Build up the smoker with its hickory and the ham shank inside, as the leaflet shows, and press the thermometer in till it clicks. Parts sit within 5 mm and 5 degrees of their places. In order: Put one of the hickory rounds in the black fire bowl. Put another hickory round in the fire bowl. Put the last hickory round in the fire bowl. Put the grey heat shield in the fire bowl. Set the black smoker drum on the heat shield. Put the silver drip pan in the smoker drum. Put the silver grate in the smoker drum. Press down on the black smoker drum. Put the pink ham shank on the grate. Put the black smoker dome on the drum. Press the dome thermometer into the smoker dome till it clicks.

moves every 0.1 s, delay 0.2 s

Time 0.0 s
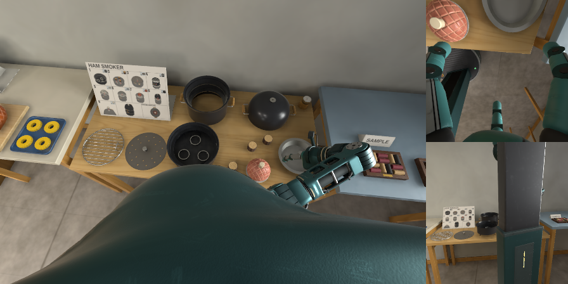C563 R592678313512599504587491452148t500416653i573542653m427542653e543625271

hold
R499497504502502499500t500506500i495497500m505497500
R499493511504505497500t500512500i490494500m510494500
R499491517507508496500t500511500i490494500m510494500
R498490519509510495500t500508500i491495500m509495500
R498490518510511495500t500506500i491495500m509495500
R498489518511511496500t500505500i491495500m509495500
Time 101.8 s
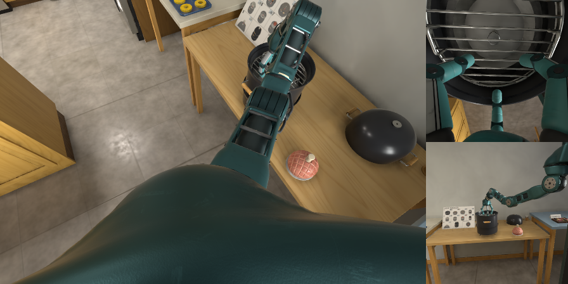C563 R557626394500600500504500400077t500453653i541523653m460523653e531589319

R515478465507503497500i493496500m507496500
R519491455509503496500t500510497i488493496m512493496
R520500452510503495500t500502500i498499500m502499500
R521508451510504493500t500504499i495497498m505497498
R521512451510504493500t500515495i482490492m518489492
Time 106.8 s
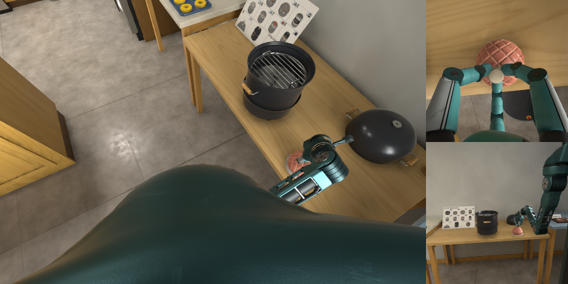C563 R591664319524595518483523404017t500482651i514508651m486508651e521637260

R498446502500496500500i474484481
R497441505500495500500i474485481
R497441507499495500500
R496443511499494501500
R495443515499494501500
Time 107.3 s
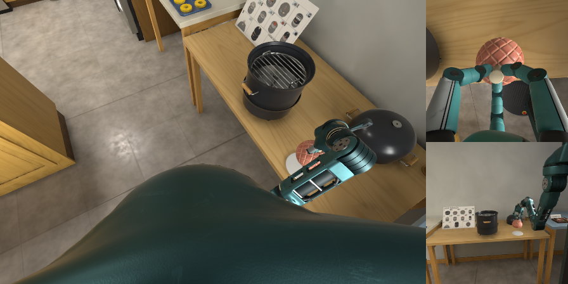C563 R591640320523595520489523403016t500483651i514508650m486508651e530633265

R493446520500493501500
R491448525500493501500
R489453531499493501500
R487458537499493500500
R486464542500492500500
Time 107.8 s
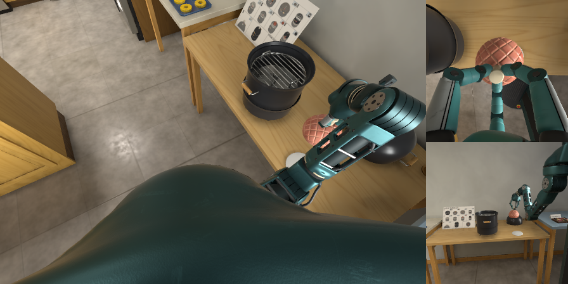C563 R588613331520596521500522402016t500483651i514508650m486508651e546619279

R485472546500492500500
R484479549500493501500
R483485551500493500500
R482489552500493500500
R482492553501493500500
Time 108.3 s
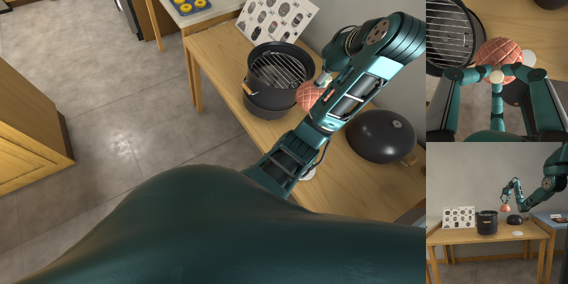C563 R580598354515596522513520403016t500483651i514508650m486508651e549603297

R482494553501493500500
R483495553501494500500
R483496552501495500500t500522487i475484482
R484499552501495499500
R486504545501496499500
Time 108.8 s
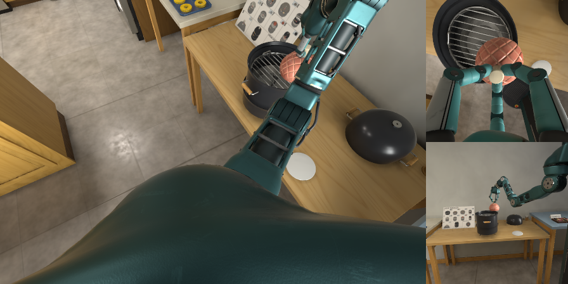C563 R570596385512597523525519405016t500483651i514508650m486508651e541588314

R490510532501497499500
R494510518
hold
R501499500
hold
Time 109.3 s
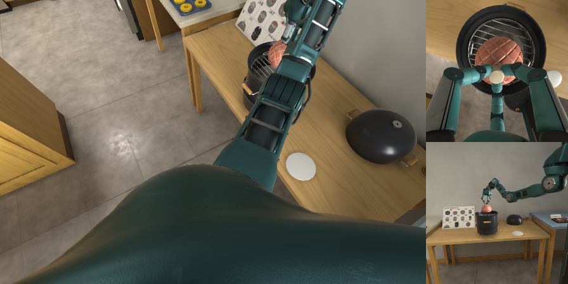C563 R565600400511597523530519406015t500483650i514508650m486508651e537580319

R500498499
hold
R500501501499499501500
R501507502496499503500
R502512502495500503500
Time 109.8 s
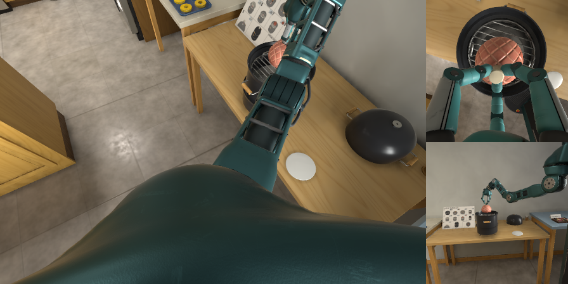C563 R565601401511597523530519406016t500483651i514508650m486508651e537580319

R501516501
R499517500
R499518499
R499516499
R500514499i475484482m527483479
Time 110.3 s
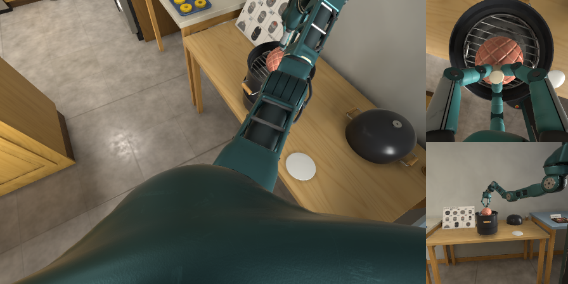C563 R565610401508598518530515406015t500483650i514508650m486508651e537580319

R500509499i475484482m527483479
Ri475484482m527483479
Ri476484482m527483479
hold
Ri476484482m527483479
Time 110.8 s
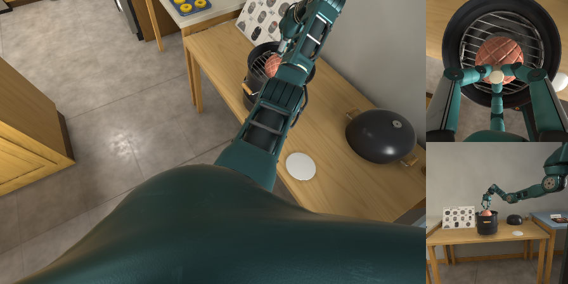C563 R565615401508598519530515406015t500483650i513508650m486508651e537582319

R499501499t500516491i483489489m518488488
Rt500499501i497497499m505496498
Rt500469509i521512507m474515508
R500501500499500500500t500444505i547527506m448530504
Rt500448500i547527502m454527502
Rt500468495i532518497m468519495
Rt500483495i521512494m482510494
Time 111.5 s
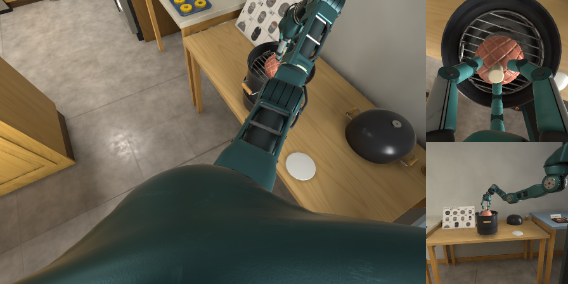C563 R565615402508598518530515406070t500452659i534519658m463521659e537583319

Rt500493497m489506496
Rt500496499
hold
Rt500498500
R501499498t500505500i497499500m503498500
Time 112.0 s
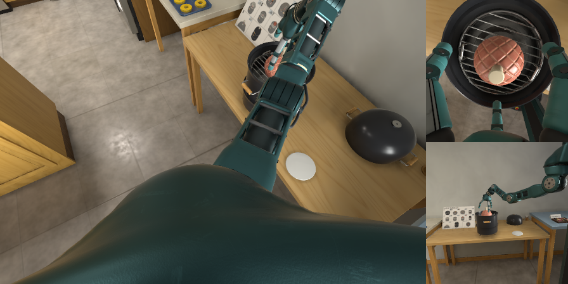C563 R565615402508598518530515406148t500417653i572542653m428542652e537582319

R506494492501502500500t500512499i492496500m508496500
R514489483502505499500t500511499i490494500m511494500
R524488473504509499500t500509500i490494500m510494500
R531491465506512499500t500506500i490494500m510494500
R533493462506513499500t500505500i490494500m510494500
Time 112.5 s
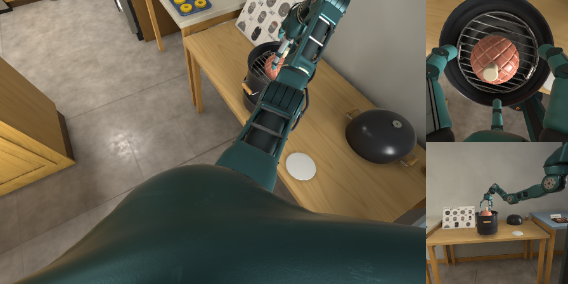C563 R568613398510598519527516405132t500427652i565537653m435537653e538585317

R534495462506514499500t500505500i490494500m510494500
R534496462505515499500t500506500i490494500m510494500
R534498462503515500500t500508500i490494500m510494500
R533501463502514500500t500509500i490494500m510494500
R531505465502513500500t500509500i490494496m510494496
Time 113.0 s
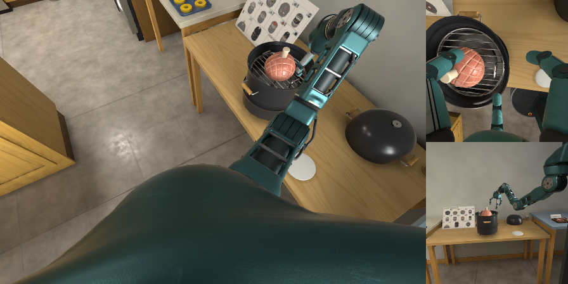C563 R586609379517595527504527404102t500436653i549528653m451528653e544599305

R524510473501509500500t500509500i490494491m510494491
R515512483500505500500t500508500i490494487m510494487
R506509493500503499500t500510497i495497493m504498493
R502504498t500512491i496498493m504498493
Rt500511489i497498496m503498496
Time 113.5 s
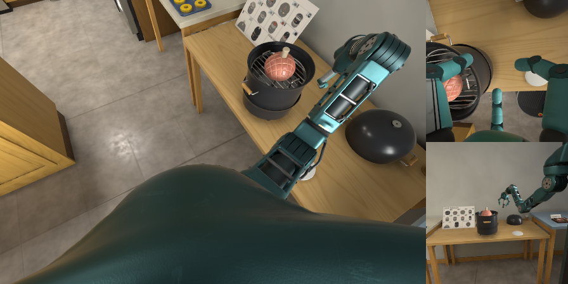C563 R600612364522594526485530406066t500450653i532519644m468518644e548605296

Rt500510489i499500499m501499499
Rt500509497i494497497m506496497
Rt500498502i499500499m501500499
Rt500499499
R499501500t500500495
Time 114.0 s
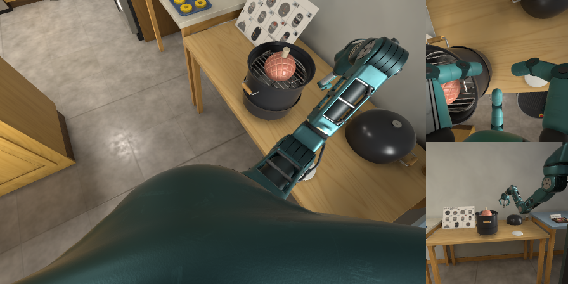C563 R600614363523594526484530406047t500468640i527516638m473516637e548606296

hold
R500501500
hold
hold
B502500497
B509500489
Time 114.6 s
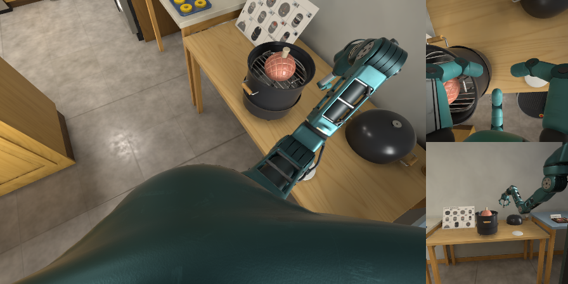C563 R600614363523594526484530406047t500468636i527516637m473516636e548606295

B519500477
B530499464
R501502503 B539498452
B547498443
B555497436
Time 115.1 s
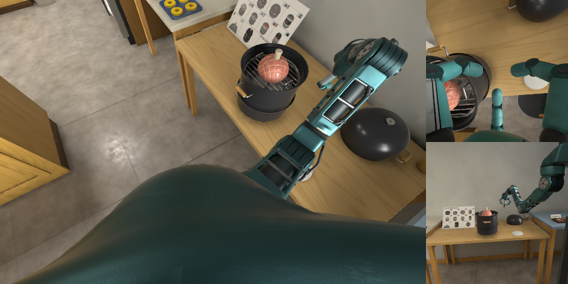C563 R600613364523594526484530406047t500468636i527516637m473516636e548606297

B560496428
B563496423
R501501500 B565495421
B566495421
B565495422
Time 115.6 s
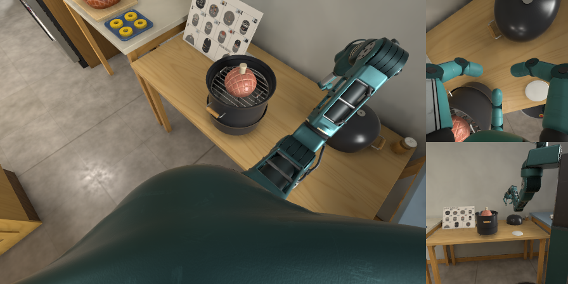C563 R601614363523594526484530406047t500468636i527516637m473516636e548606296

R501500500 B562496427
B557496432
B550497439
R500499499 B543497448
B534498460
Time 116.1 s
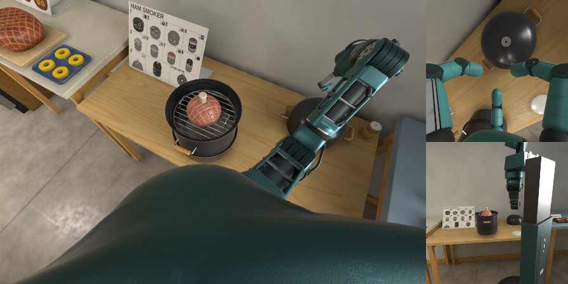C563 R601614363523594526484530406047t500468636i527516637m473516636e548606295

B525499472
R499499499 B514499485
R498499499
hold
hold
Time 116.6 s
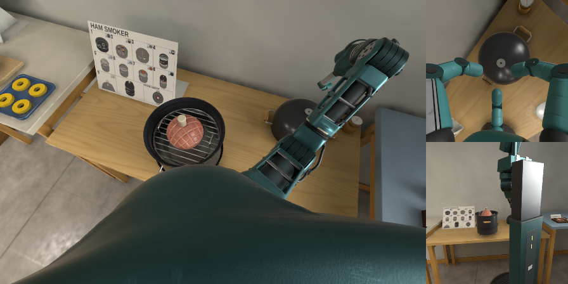C563 R600614363523594526484529406047t500468636i527516637m473516636e548606295

hold
hold
hold
hold
hold
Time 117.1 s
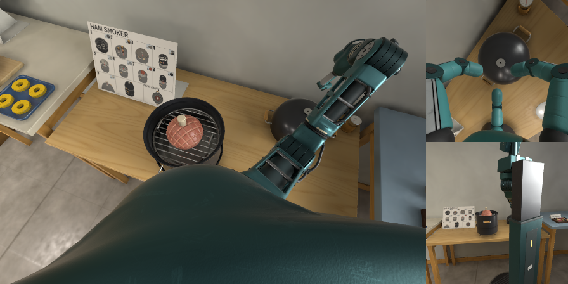C563 R600614363523594526484530406047t500468636i527516637m473516636e548606296

R497511502499502503500
R494524505497505506500
R493534506494507508500
R494536505493509509500
R495535504493510509500
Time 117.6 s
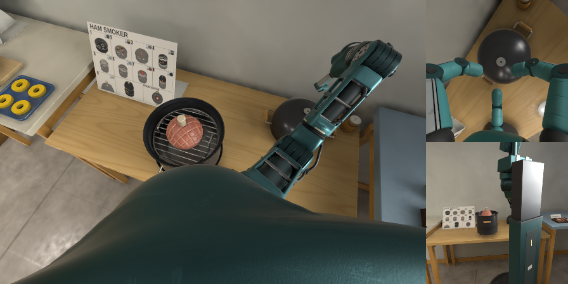C563 R599619364520595523480527406047t500468636i527516637m473516636e547607296

R497534502492510509500
R498535502492510508500
R499535502492509508500
R499531502494507506500
R500523501496505503500
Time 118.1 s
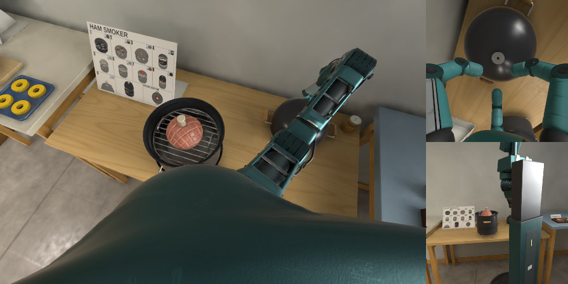C563 R597638366506600507461509408047t500468636i527516637m473516636e545605299

R500513500
R500504500
R500500500500500500500
hold
R500500500
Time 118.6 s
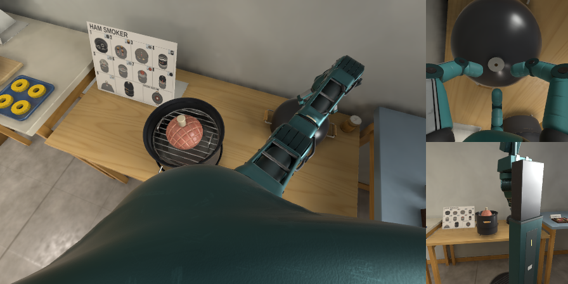C563 R596648366500600500453500411047t500468636i527516637m473516636e545603301

R500502500
R499514500
R499526501
R499529501
R500522501
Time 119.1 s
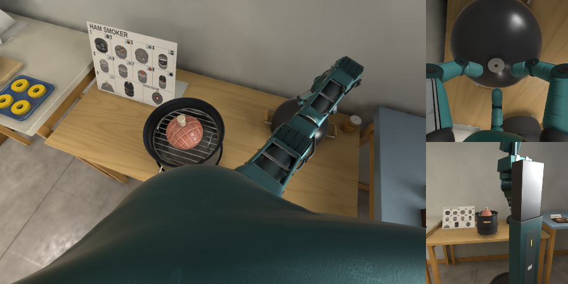C563 R596650366500600500453500412047t500468636i527516637m473516636e545603301

R500513500
hold
hold
hold
Rt500504500i496497500m504498500
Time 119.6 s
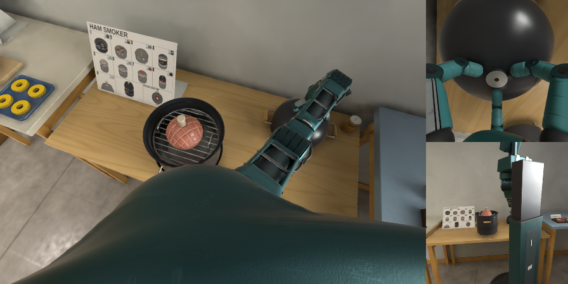C563 R596660366500600500453500411047t500468636i527516637m473516636e545604301

hold
Ri496497500m504497500
Rt500505500i496497500m504498500
Ri496497500m504498500
Rt500504500i496497500m504498500
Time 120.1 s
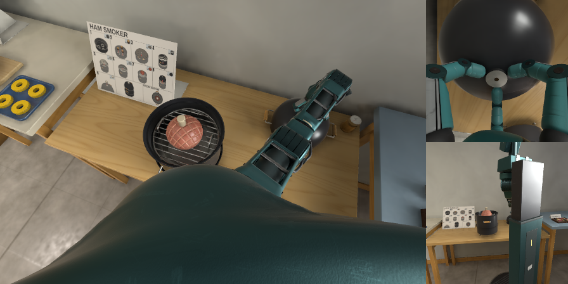C563 R596660366500600500453500411036t500473636i522513637m477513636e545604301

Rt500503500i496497500m504498500
Rt500503500i498499500m504498500
R500502500t500499500i499500500m501500500
R499503501t500506495i489494492m510494493
Rt500514490i479488483m520489484
R500502500t500520486i474485476m525485477
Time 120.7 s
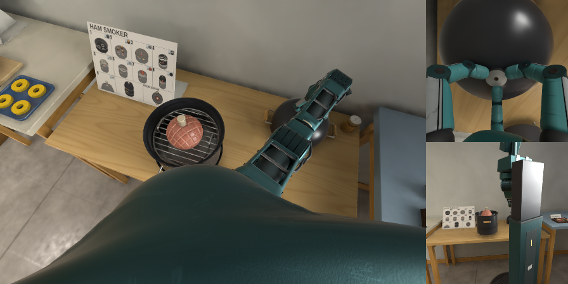C563 R596660366500600500453500411029t500477636i519511637m481511636e545604301

R499502501t500519487i474485477
hold
R500503500
hold
hold
hold
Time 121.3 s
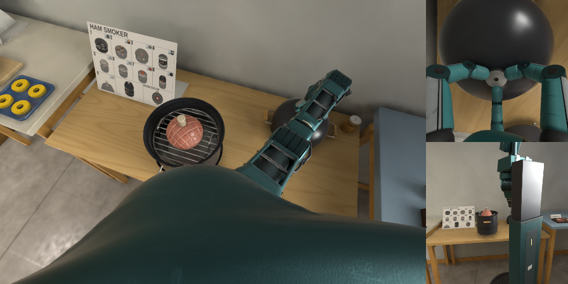C563 R596660366500600500453501411027t500478635i518511636m481511635e545604301

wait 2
R500498501 B500500500
R499495501
R499488501
R500480500501499500500
R501470500501497500500
R501463499500496500500
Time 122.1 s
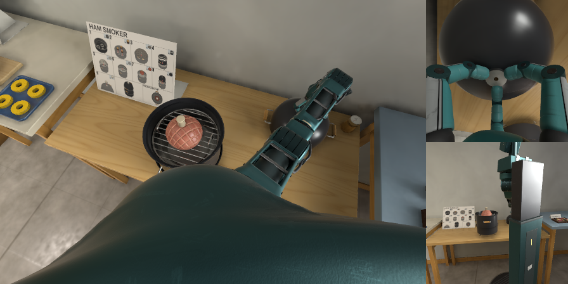C563 R595657366500600500454500411026t500478636i518510636m482511636e544604300

R501458500500495500500
R500455500500494500500
R500450500500493500500
R500447499500492500500
R500444499501491500500
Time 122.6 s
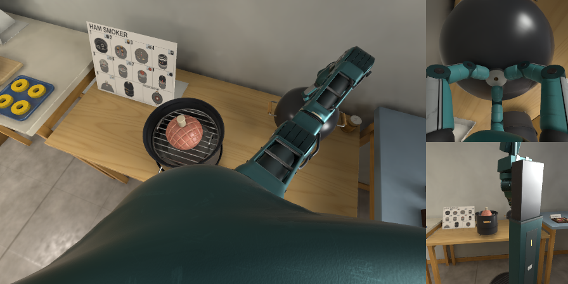C563 R596639366500600500462500408026t500478636i518510636m482511636e547600301

R500445499500491500500
R500449500500492500500
R500454500500493500500
R499459499500494500500
R499464499500495500500
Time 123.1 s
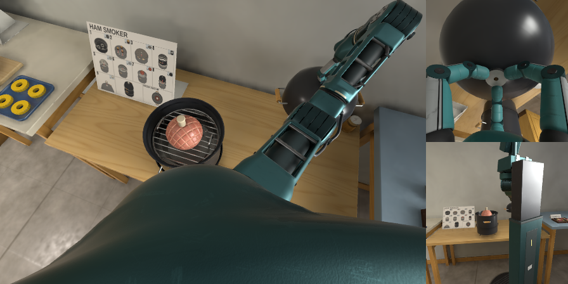C563 R596611366500600500477500403026t500478636i518510636m482511636e553585306

R499470499500497501500
R500476499500498501500
R500482499500499500500
R500487499
R499492499
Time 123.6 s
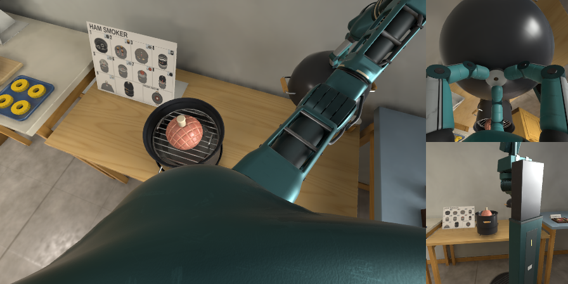C563 R596598366499600500483500401026t500478636i518510636m482511636e555576307

hold
hold
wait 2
R499496499
R498496498
hold
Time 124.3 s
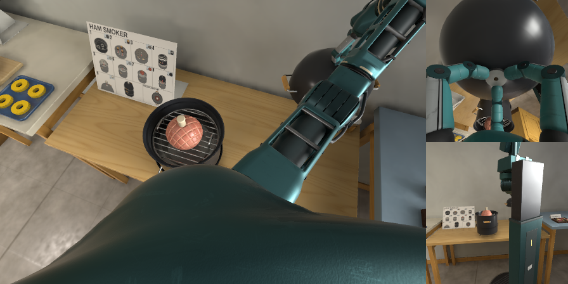C563 R596596366500600500483500401026t500478636i518510636m482511636e556574308

hold
hold
B499500501
B493500507
B482500518
B469499530
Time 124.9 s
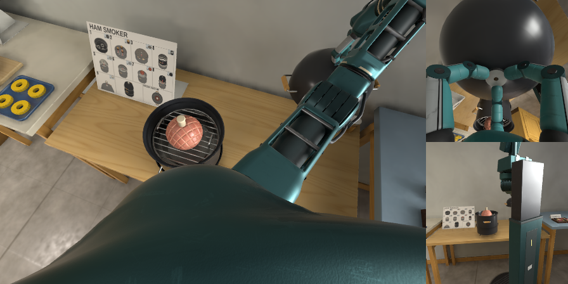C563 R596596366500600500483500401026t500478636i518510636m482511636e555575308

R498494495501499500500 B457499540
B447498549
R499494496 B440497558
B436497564
B435497566
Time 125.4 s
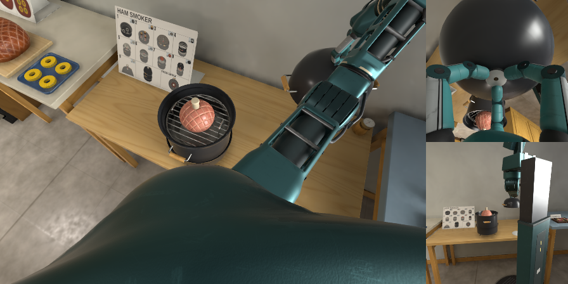C563 R596596366500600500484500401026t500478636i518510636m482511636e555575306

B437497565
B442497561
B449498553
R500498500 B460498542
B472499530
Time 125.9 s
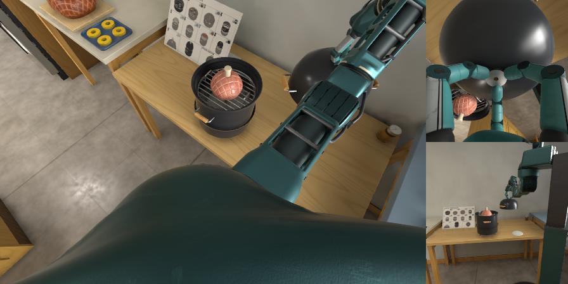C563 R596596366500600500484500401026t500478636i518510637m482511636e555575307

R500499502 B484500516
R502499502
R501498501
hold
hold
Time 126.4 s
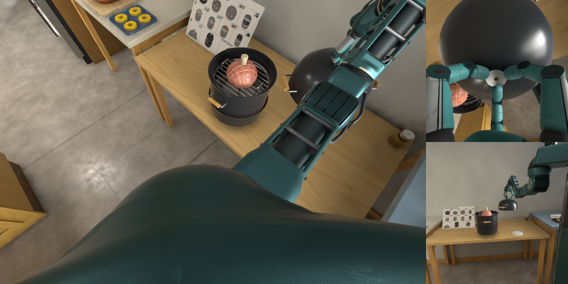C563 R596596366500600500484500401026t500478636i518510637m482511636e556575308

hold
hold
hold
hold
R499493500
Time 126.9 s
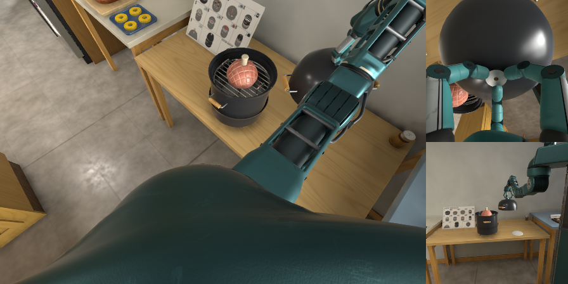C563 R596596366499600500484500401026t500478636i518510637m482511636e556575308

R498488499500499500500
R496482500500497500500
R492478501500496500500
R485474504500495500500
R478473507500493500500
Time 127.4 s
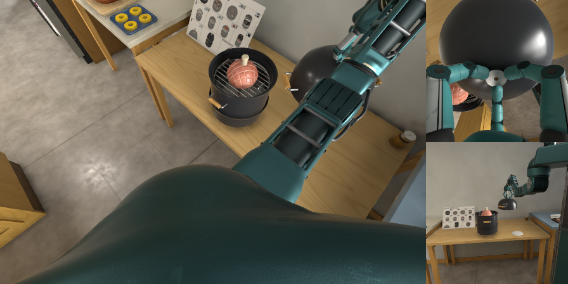C563 R596593366499600500486500401026t500478636i518510637m482511636e556572308

R469474511500490500500
R462477513500488500500
R454480516501486500500
R451483518501485500500
R449487518500484500500
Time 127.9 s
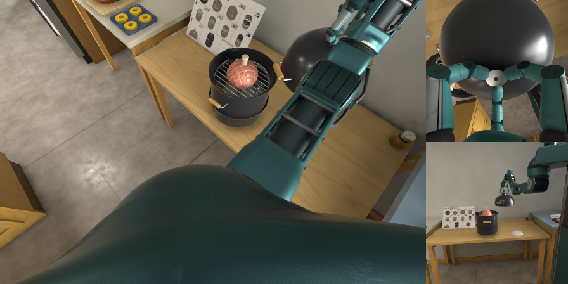C563 R581580372500600500503500400026t500478636i518510637m482511636e549565315

R449490518500483500500
R449492518500483500500
R449492518500484500500
R450494518500485500500
R454495516500487500500
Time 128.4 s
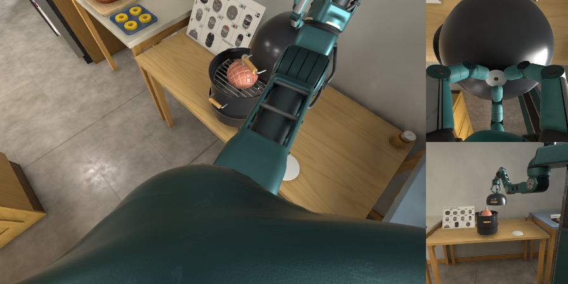C563 R557576381500600500530500405026t500478636i518510637m482511636e539564321

R460498514500490501500
R466500511501492501500
R474503509501494500500
R480504506500495500500
R487505503500497500500
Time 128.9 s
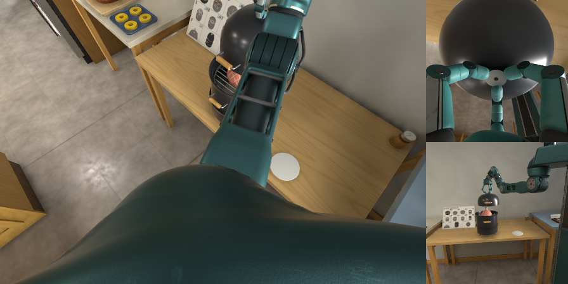C563 R533576390500600500551500414026t500478636i518510637m482511636e526563328

R494505501
R498502500
hold
hold
hold
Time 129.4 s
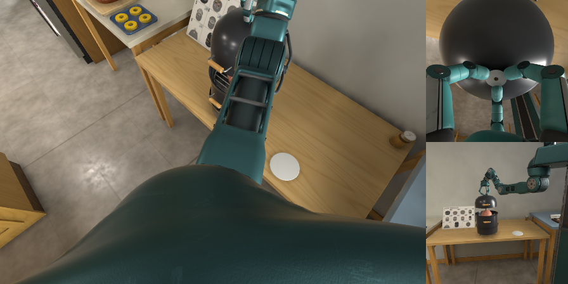C563 R528580392500600500554500416026t500478636i518510637m482511636e523565328

hold
hold
R501496498
hold
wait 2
R499500498500499500500
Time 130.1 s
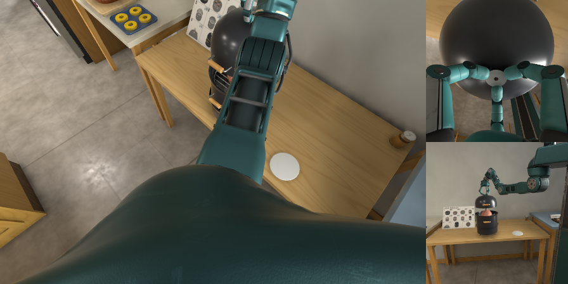C563 R529580391500600500554500416026t500478636i518510637m482511636e523565328

R500505498501499500500
R500511499
R500515499
R500521499
R500525499
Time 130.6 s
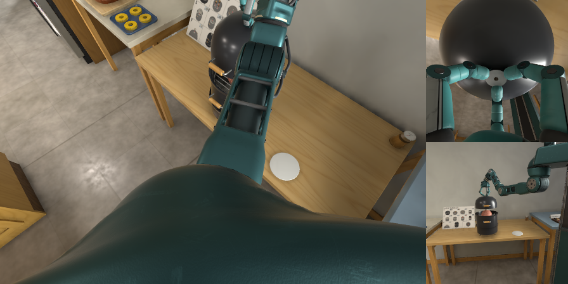C563 R529583391500600501555501416026t500478636i518510637m482511636e524568328

R500526498
R499522498
R500517499
R500513499
R500509499
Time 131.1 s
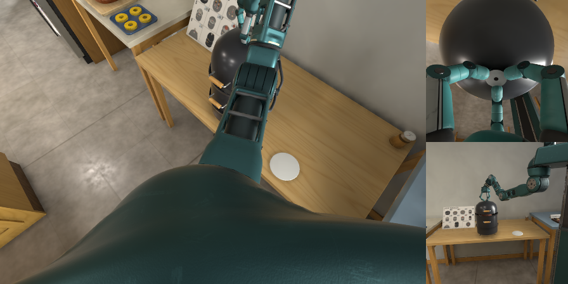C563 R529597391500600501555501416026t500478636i518510637m482511636e523579325

R499506498
hold
hold
hold
hold
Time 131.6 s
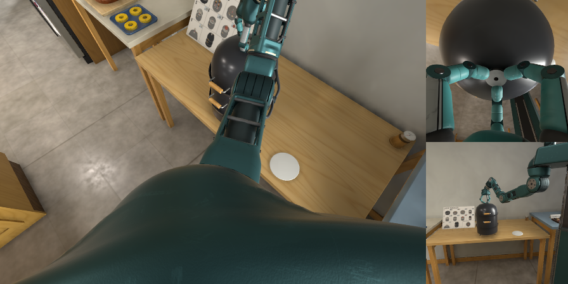C563 R529602391500600502555501416026t500478636i518510637m482511636e522583324

R500501499t500510494i485491490m515492490
Rt500500501i499500500m501500500
R500500499t500499500i501500500m499500500
Rt500498500i501501500m498501500
R499500500t500498499i502501500m498501500
R499499500t500497500i502501500m497501500
Rt500492500i508505500m493504500
